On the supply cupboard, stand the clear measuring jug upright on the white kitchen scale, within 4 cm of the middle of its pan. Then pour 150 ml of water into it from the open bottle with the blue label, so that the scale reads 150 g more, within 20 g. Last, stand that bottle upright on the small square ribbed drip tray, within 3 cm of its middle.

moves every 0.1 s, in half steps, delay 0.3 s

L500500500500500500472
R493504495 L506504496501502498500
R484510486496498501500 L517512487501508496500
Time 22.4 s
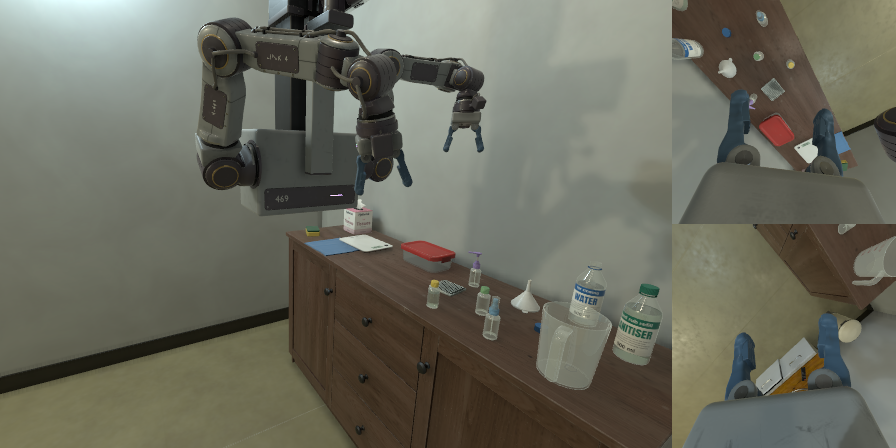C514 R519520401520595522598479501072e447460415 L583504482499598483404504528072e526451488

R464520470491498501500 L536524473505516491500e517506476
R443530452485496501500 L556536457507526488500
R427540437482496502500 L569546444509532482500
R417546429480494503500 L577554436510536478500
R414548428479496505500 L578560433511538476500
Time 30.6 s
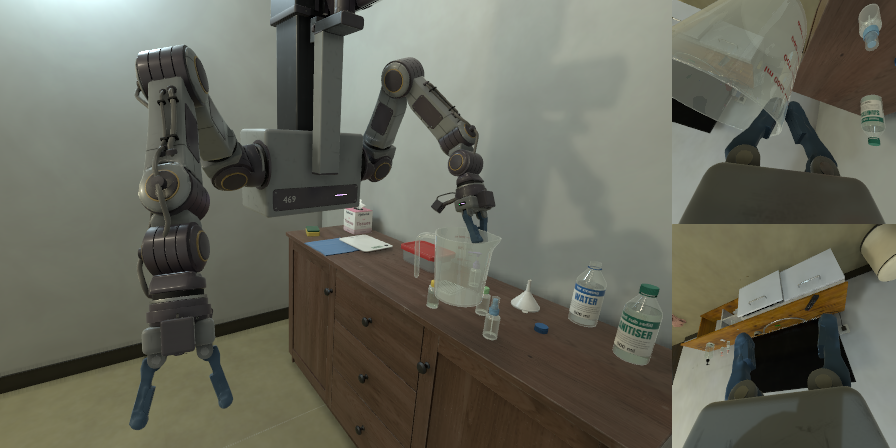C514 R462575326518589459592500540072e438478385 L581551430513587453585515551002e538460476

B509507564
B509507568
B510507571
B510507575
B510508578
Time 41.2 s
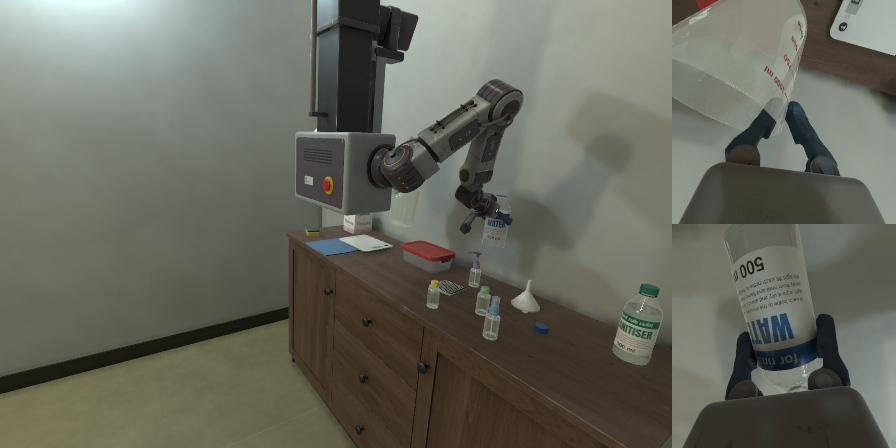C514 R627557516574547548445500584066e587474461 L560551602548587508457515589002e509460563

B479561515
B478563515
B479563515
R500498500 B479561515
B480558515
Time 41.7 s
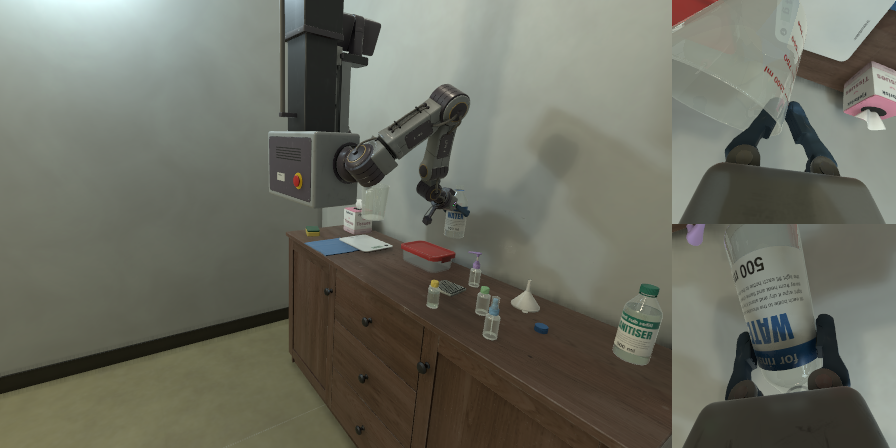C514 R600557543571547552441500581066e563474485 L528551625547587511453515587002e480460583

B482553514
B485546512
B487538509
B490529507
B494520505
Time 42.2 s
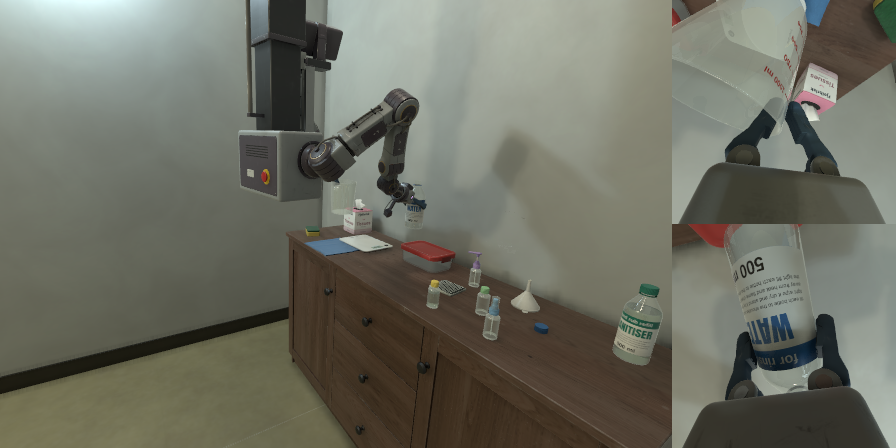C514 R572557568569547556437500578066e539474508 L496551646547587514448515584002e451460602

B497509502
hold
hold
hold
hold
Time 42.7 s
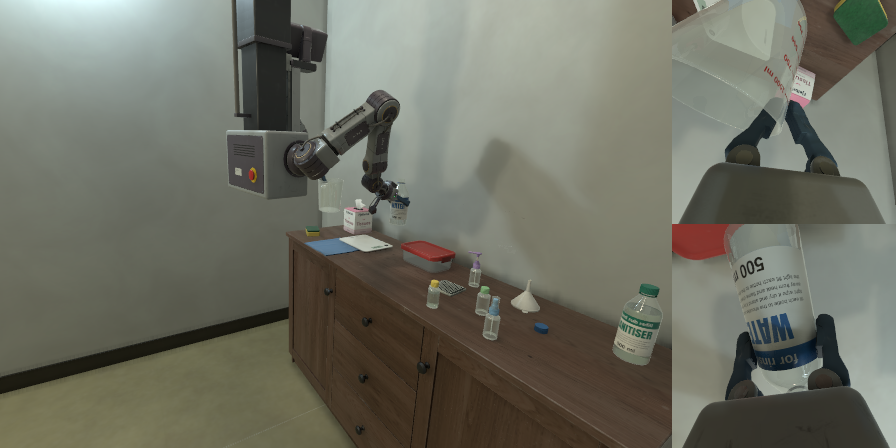C514 R563557575568547557436500577066e531474515 L486551652547587514447515583002e441460607

hold
hold
L513506498
L529516496
L554532492498502499500e523522525
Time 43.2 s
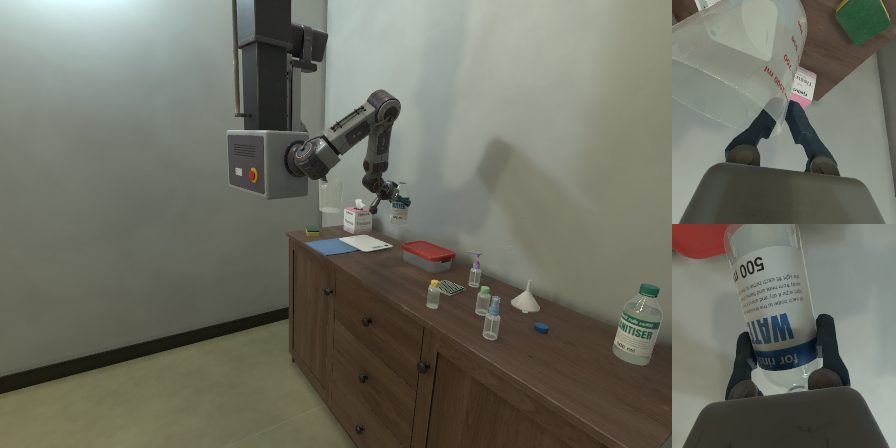C514 R564557574568547557436500577066e531474515 L487551651547587514447515583002e442460607

L576546490e532532535
L592554487497502497500e537544545
L601558486497502497500e548554539
L604560485497504497500e552562532
L604562485e550568533
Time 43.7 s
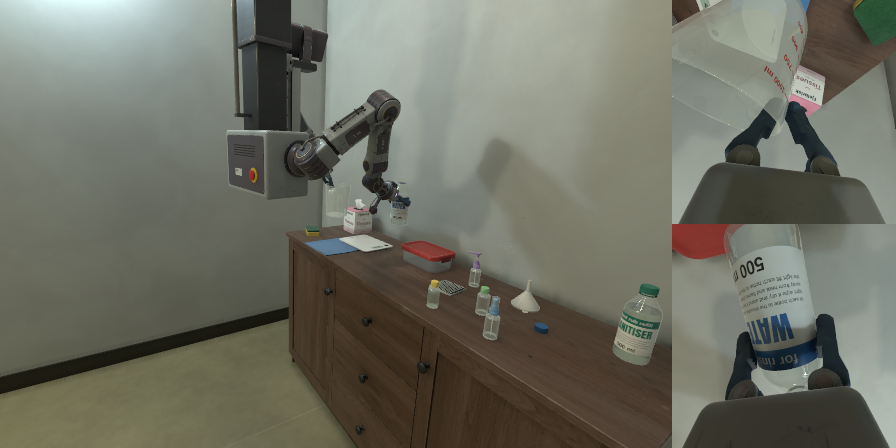C514 R563557575568547557436500577066e531474515 L499559650547588513448516584002e448465612

L599562485499502497500e547574530
L590562486497502497500
L568562489
L546562491
L525556496
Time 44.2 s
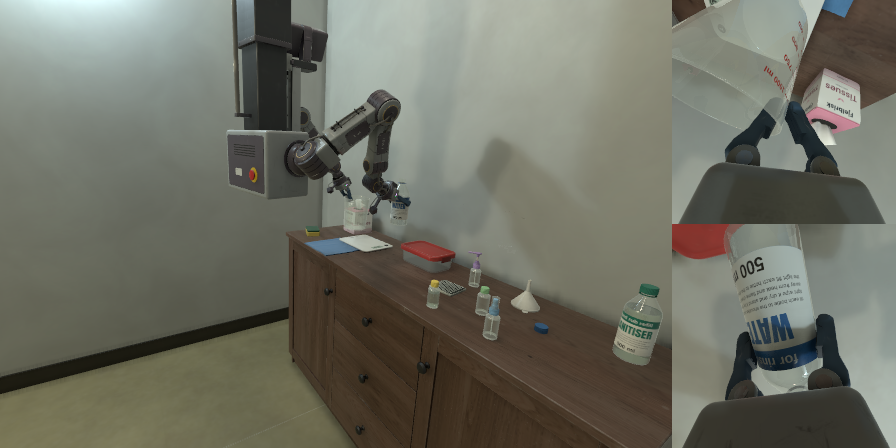C514 R563557575568547557436500577066e531474515 L521573647548587510450518584002e459481619

L511546500
L502530501
L500520500501500498528
hold
L500504500500500500500
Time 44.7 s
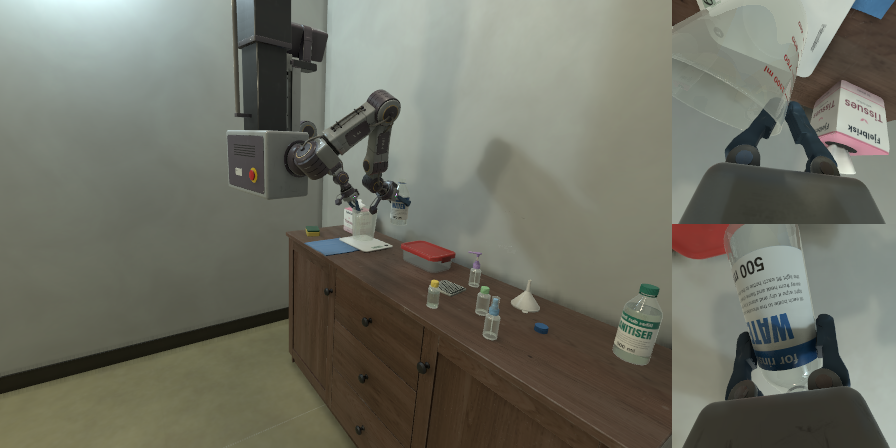C514 R563557575568547557436500577066e531474515 L527585646548587509450519585002e464492621

L500500500
hold
hold
hold
hold
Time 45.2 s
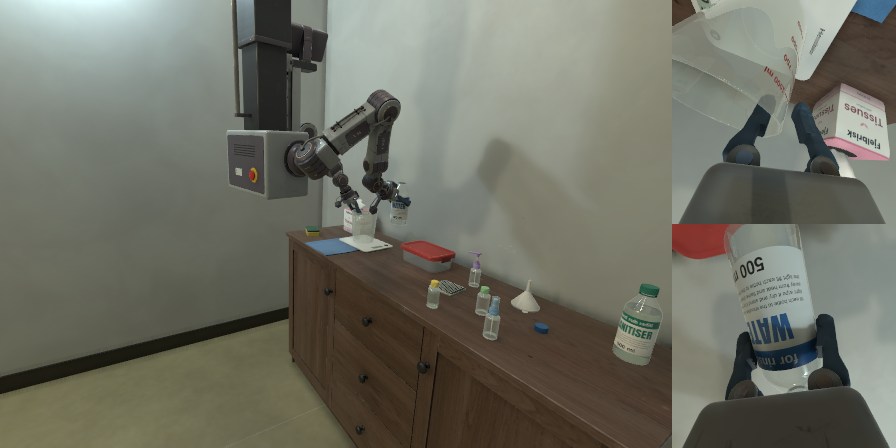C514 R563557575568547557436500577066e531474515 L527586645549587509450519585029e464493621

hold
hold
R499500508497496497500 L496490501
R497502520494494493500 L488478498
R495506537488488487500 L477458498
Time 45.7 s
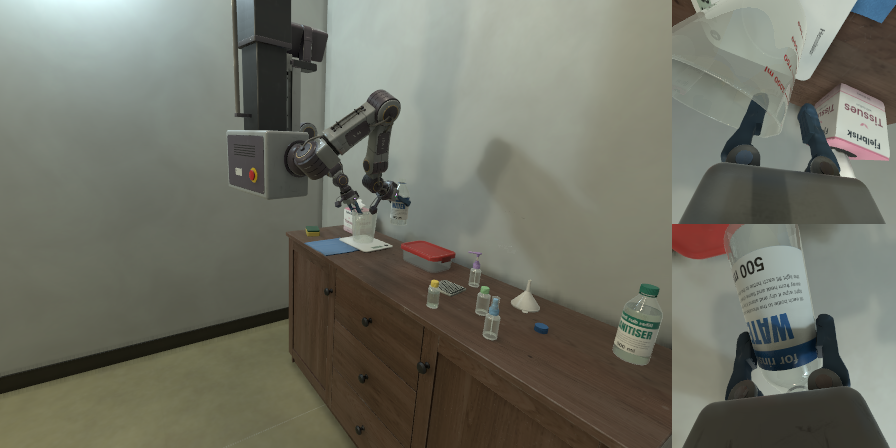C514 R563557575568547557436500577066e531474515 L527586645549587509450519585034e464493621

R493510553483482483500 L467446498501500503538
R490512562480476478500 L455440511504500506500
R488512568477474477500 L445444527507502511500
R488512568477474477500 L433454548513502517500
R489512571477474477500 L430464564515504523500
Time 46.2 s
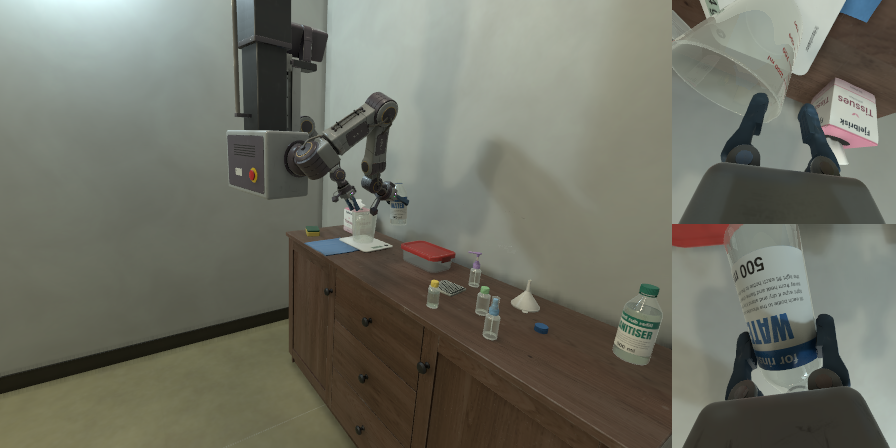C514 R562559583566546559429514569066e530476525 L522577645548587510450517585041e460484619

R489512571477474477500 L440474559513502522500
R489514571477474475500 L456482546511502517500
R489512571475474474500 L476492525
R490512569475474474500 L490498511
R490512569475476476500 L499500504501500503500
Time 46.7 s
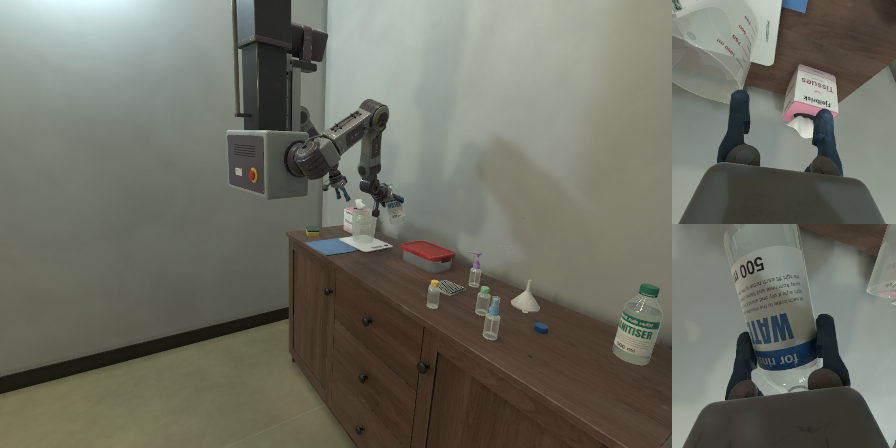C514 R560562599562545564422539548066e525479539 L508569657536592518450502587072e455476618

R490512569477476477500
R490512567477476477500
R490512562479476477500
R493508549483480481500
R494504534488486487500
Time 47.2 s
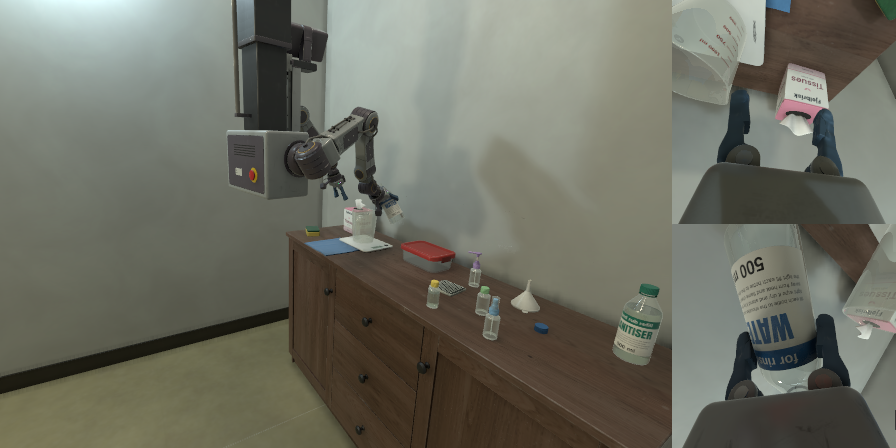C514 R558566615558546567424561524066e519484551 L507569658534592519450500587072e455476618

R498502516
R500500506
hold
hold
hold
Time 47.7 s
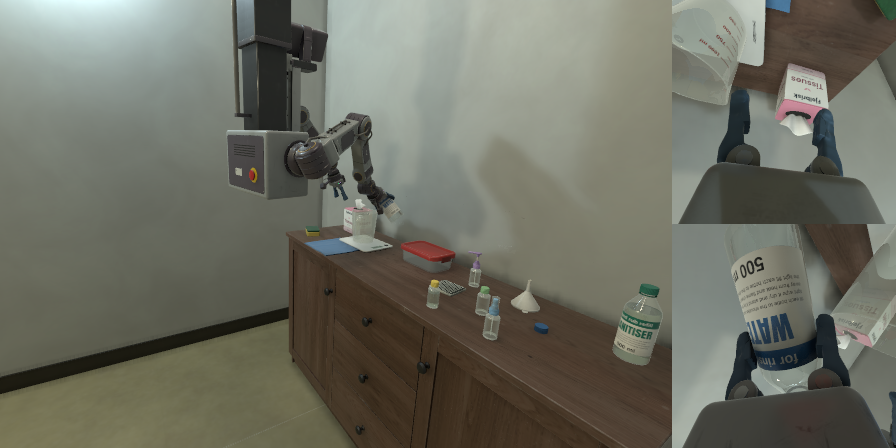C514 R556567622555547568428569511066e515487556 L507569658534592519450500587072e455476618

R502496501
R504496499
hold
hold
R500498500501500498500
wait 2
R502502501497498497500
R506508502493494491500
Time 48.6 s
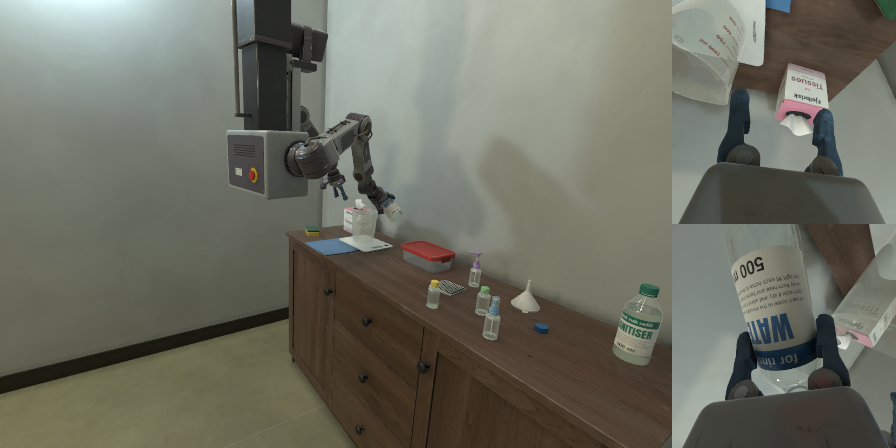C514 R557567622556547569428569511066e515487556 L507569658534592519450500587072e455476618

R509518505488490485500e507518505
R511524506484486479500e514526503
R512522507479484475500e517526500
R512514507478482473500e510518502
R514504507479480471500e502512505
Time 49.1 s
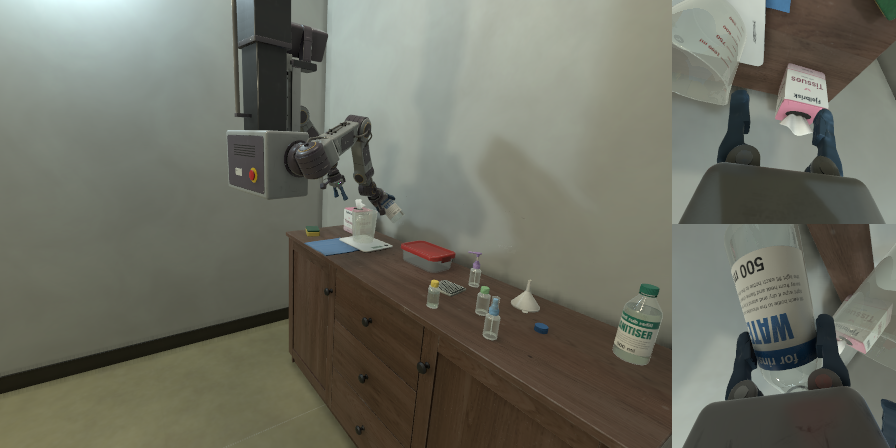C514 R558570623556547569434575503066e516490557 L507569658534592519450500587072e455476618

R514500507479480471500e501508504
R514496509477482470500e499504502 L500500500
R511496510476482472500e496504505
R509496512478482473500e497504503
R509494512481482476500e499504502
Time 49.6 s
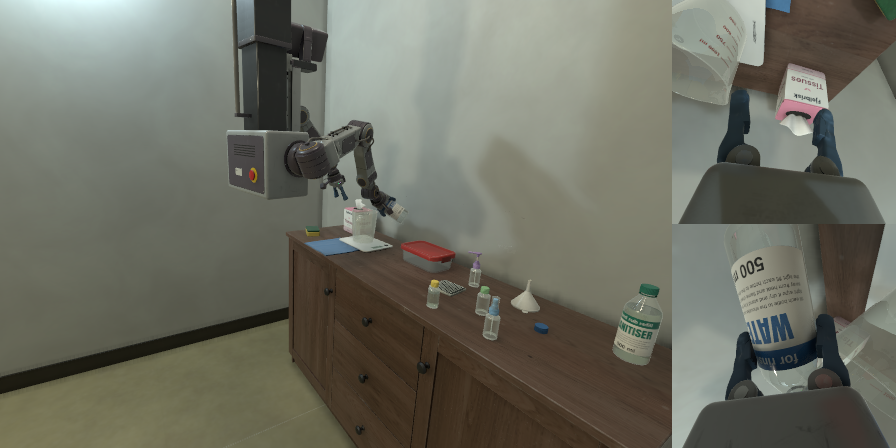C514 R561572625556547569453586480066e518493558 L507569658534592519450500587072e455476618

R507494511482486479500e499504504
R505492510484488479500e500500500
R503492510486488480500e502502501
R503492510487488483500e502502501
R503492510488488485500
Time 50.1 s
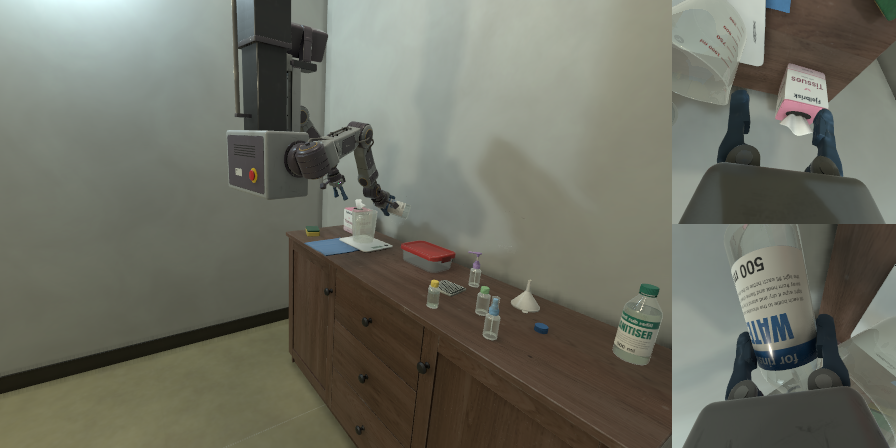C514 R563571627556547568473588462066e517494558 L507569658534592519450500587072e455476618

R501492509490490486500e500500500
R502492507491494488500e503500497
R502494505495496492500e506502496
hold
hold
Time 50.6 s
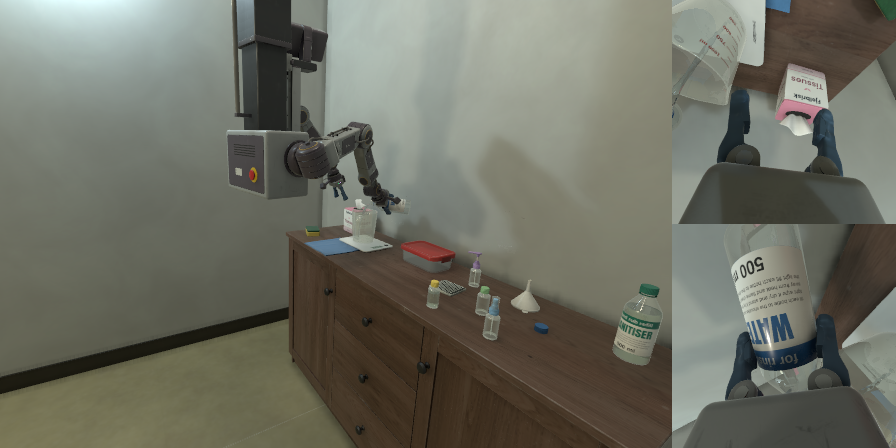C514 R563570629556547569487587452066e517494558 L507569658534592519450500587072e455476618

hold
hold
hold
hold
hold
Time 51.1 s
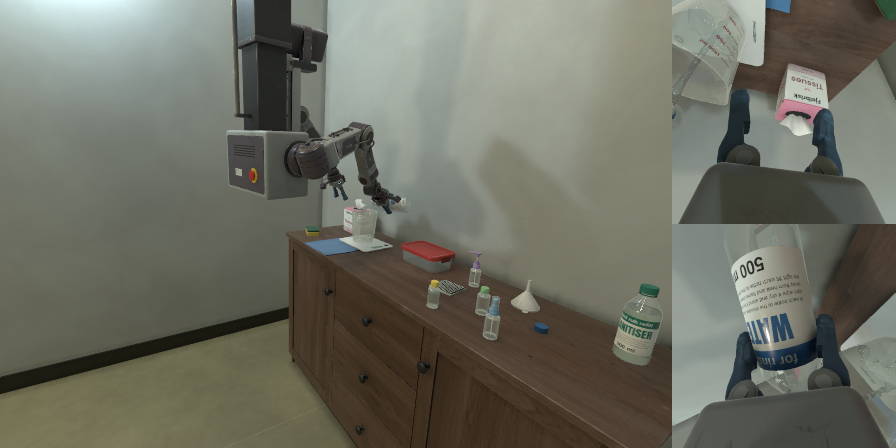C514 R563570630556547569488586451066e518495558 L507569658534592519450500587072e455476618

hold
hold
hold
hold
hold
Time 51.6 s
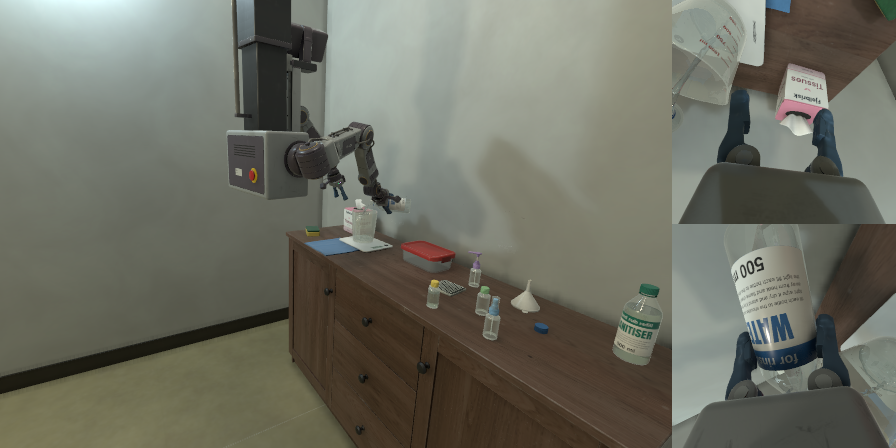C514 R563569630556547569488586451066e518495558 L507569658534592519450500587072e455476618

hold
hold
R500498500498500499500
hold
hold
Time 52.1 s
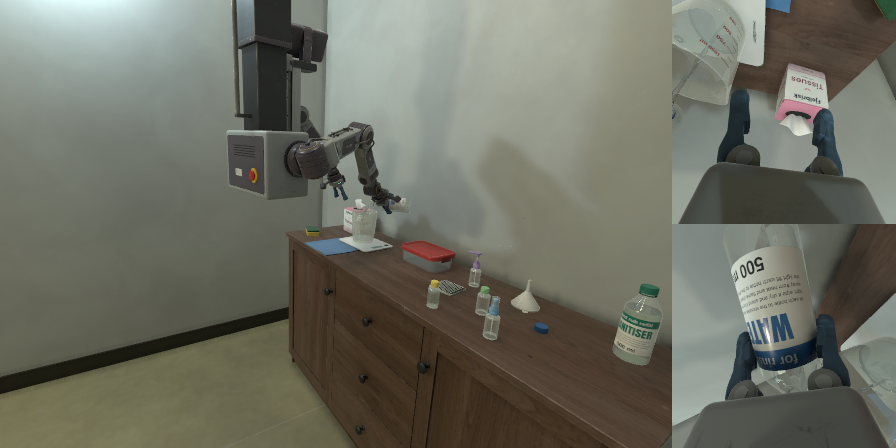C514 R563569630556547569488586451066e518495558 L507569658534592519450500587072e455476618

hold
hold
hold
hold
hold
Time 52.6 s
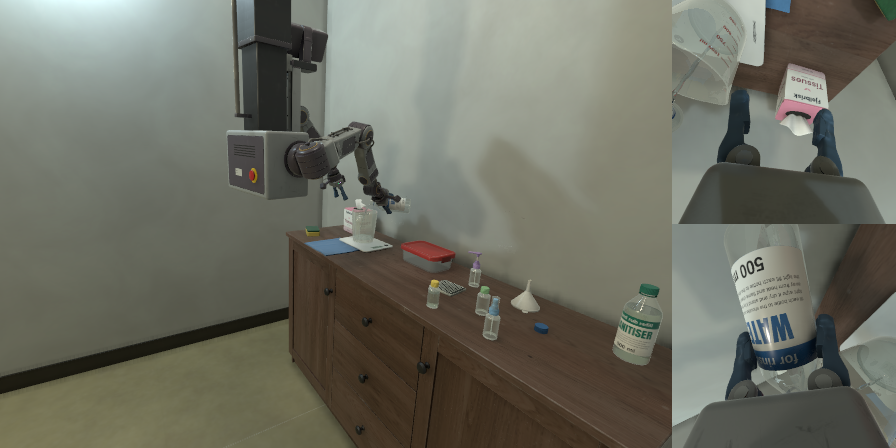C514 R563569630556547568488586450066e518494558 L507569658534592519450500587072e455476618

hold
hold
hold
hold
hold
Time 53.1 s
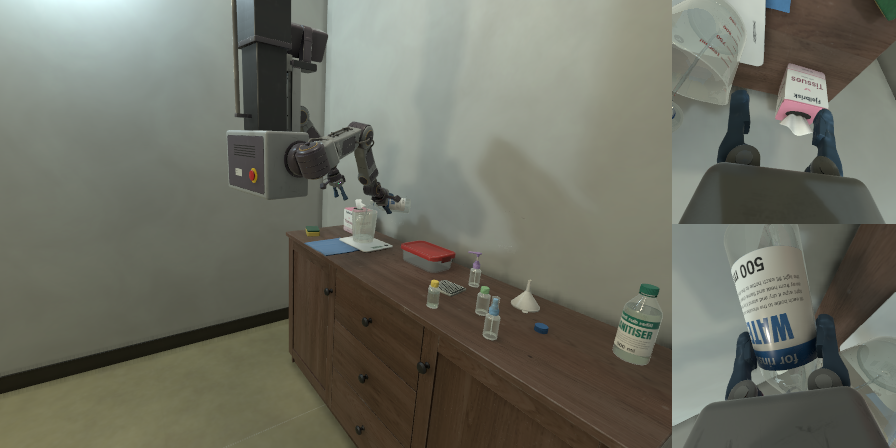C514 R563569630556547568488586450066e518494558 L507569658534592519450500587072e455476618

hold
hold
hold
hold
hold
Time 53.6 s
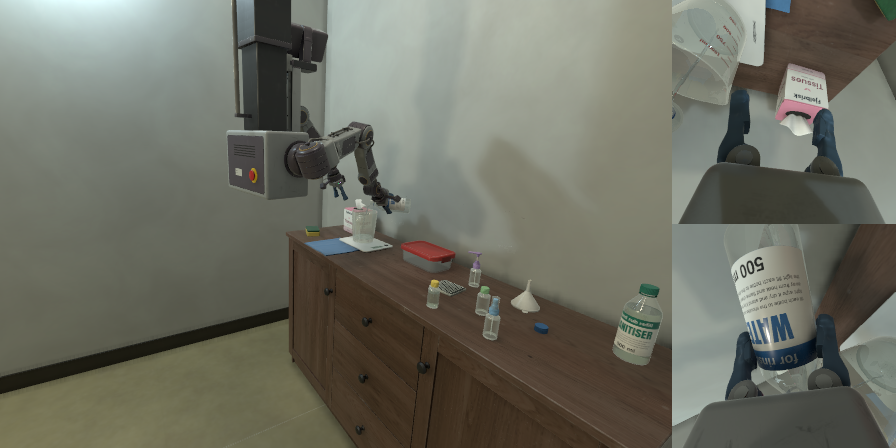C514 R563569630556547568488586450066e518494558 L507569658534592519450500587072e455476618

hold
hold
hold
hold
hold
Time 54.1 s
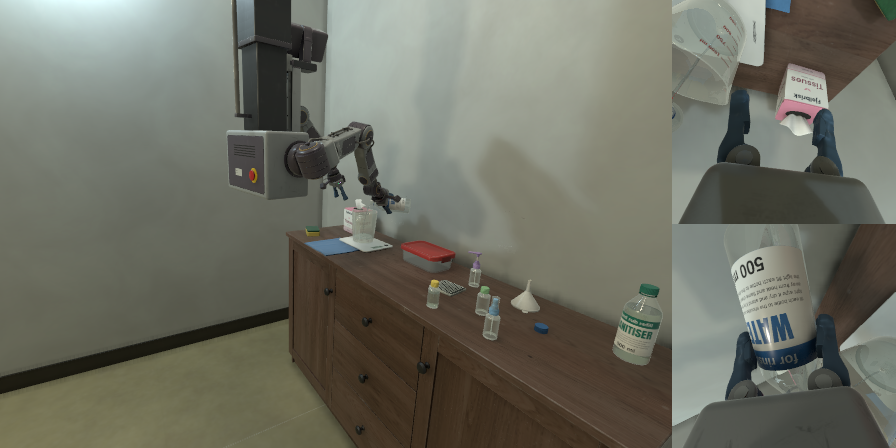C514 R563569630556547568488586450066e518494558 L507569658534592519450500587072e455476618

hold
hold
hold
R501500498503502503500
R500502494508506507500
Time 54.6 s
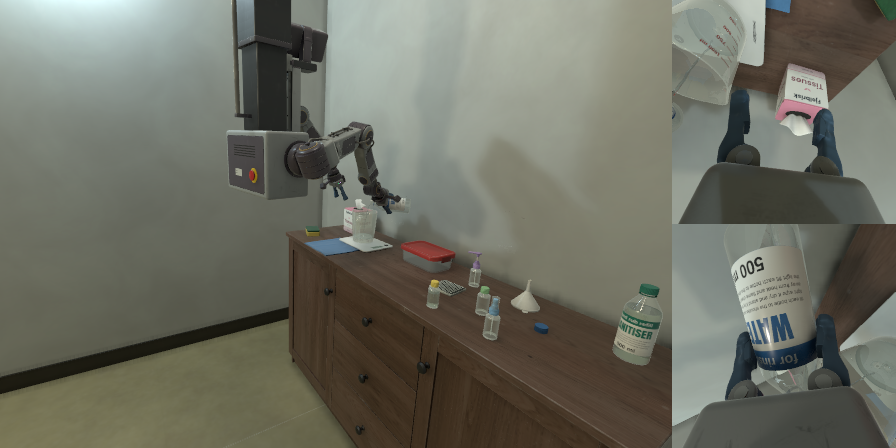C514 R563569630556547568488586450066e518494558 L507569658534592519450500587072e455476618

R500506489512510513500
R498508487517514519500
R497506486519516524500
R494506487521516525500
R494506487521516525500
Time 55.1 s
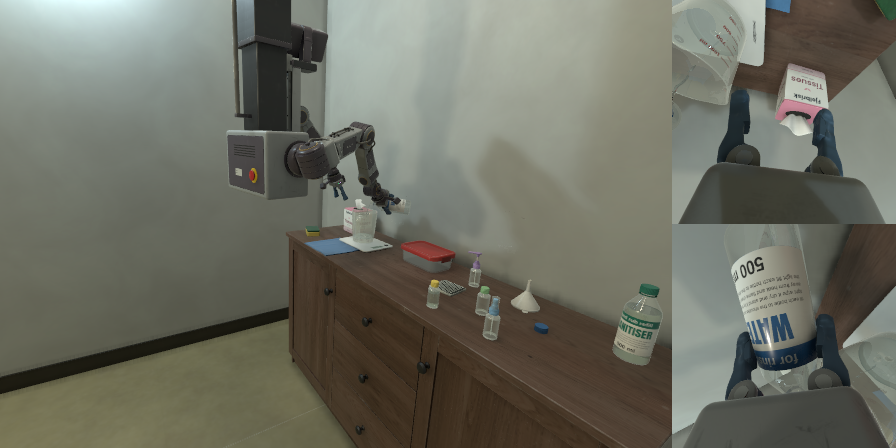C514 R563570628556547568479588457066e519495557 L507569658534592519450500587072e455476618

R494504487521516525500
R491504488521516525500
R491502490519516524500
R492502493517514519500
R496500494510510512500
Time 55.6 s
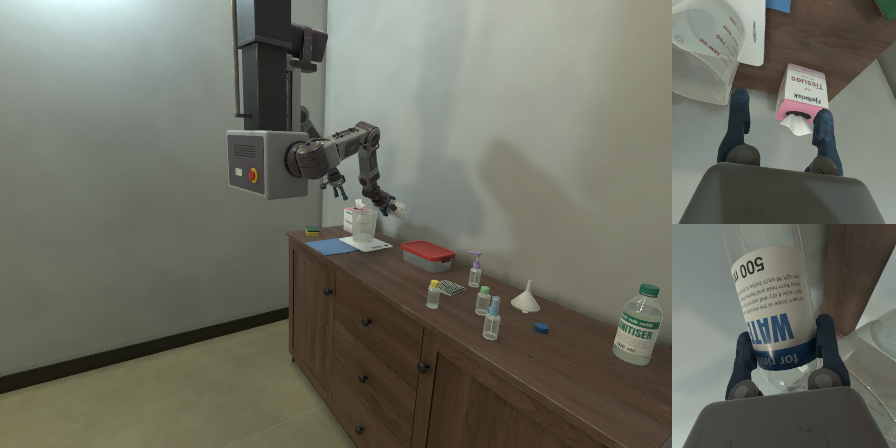C514 R562572625556547569457587475066e524495553 L507569658534592519450500587072e455476618

R499498497506506507500
hold
hold
hold
hold
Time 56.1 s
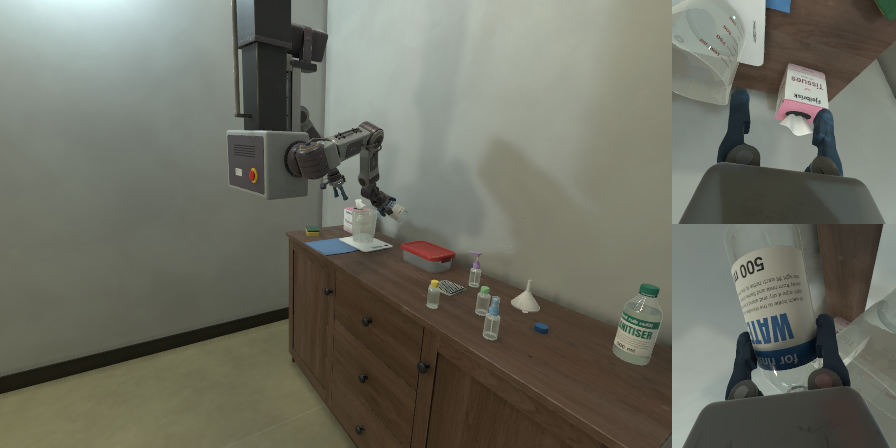C514 R561572624556547568447584486066e526495551 L507569658534592519450500587072e455476618

hold
hold
R503492491502504501500
R509484476508508503500e516490478
R517470453513516505500
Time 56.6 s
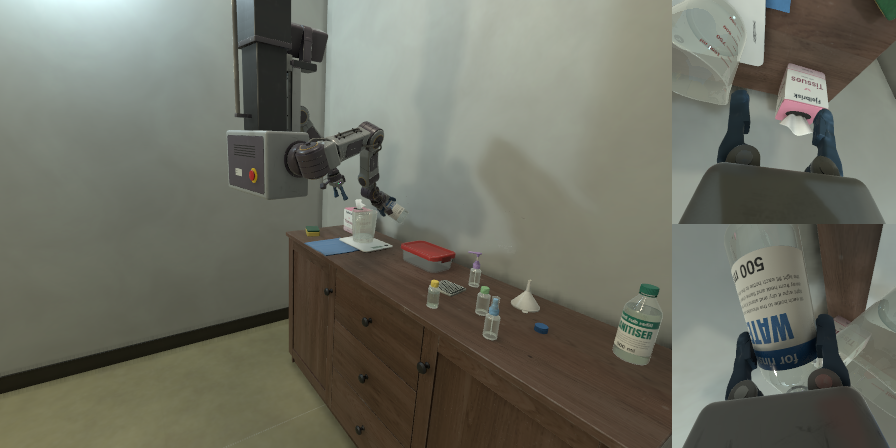C514 R561572624556547568447584486066e526495551 L507569658534592519450500587072e455476618

R524460434518522509500
R529454421522528510500
R532456414526532512500
R535464411526532512500
R535470411526532512500
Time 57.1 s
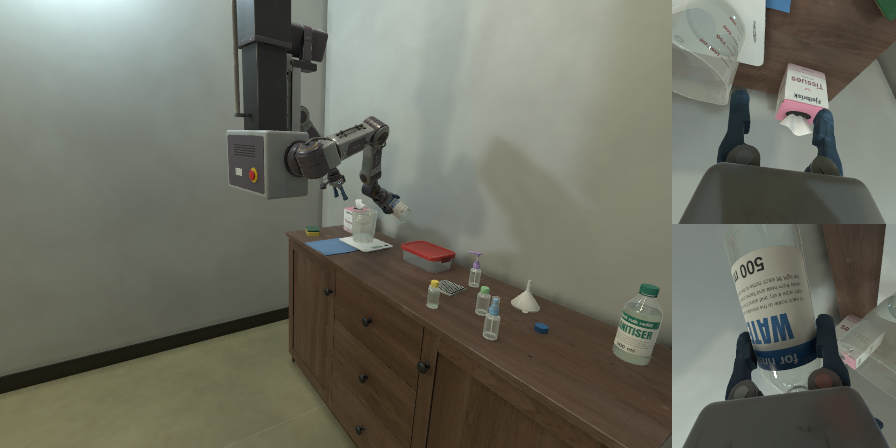C514 R564565613562543565442581501066e530490542 L507569658534592519450500587072e455476618

R535478411526534512500e528494429
R533482410526534512500e529502427
R534488408526534512500e527508427
R534490408526532512500
R534496408526534512500
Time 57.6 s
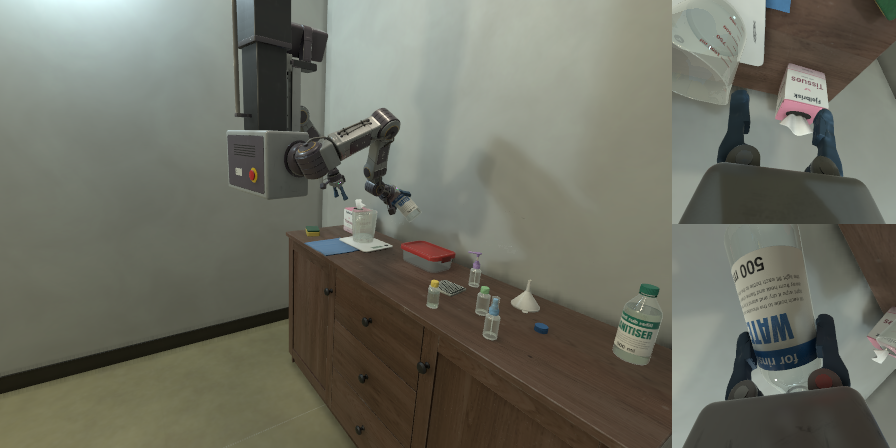C514 R571559593574538556439572532066e536486527 L507569658534592519450500587072e455476618

R534500408526534512500
R534506408524534511500
R534508408524532511500
R534514408526532512500e506520430
R532518407526534512500e503520433
